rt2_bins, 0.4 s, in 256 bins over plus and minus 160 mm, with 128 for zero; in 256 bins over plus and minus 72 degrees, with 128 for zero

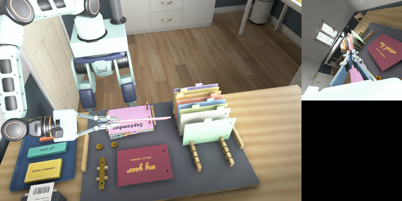R 573 76 201, -10 96 -25, 80 -8 -60, 3. Base. Camera 1020 153 745, -69 8 -72, 16 99 -5

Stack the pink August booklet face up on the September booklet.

0 90 110 110 127 174 125 255 128 128 128
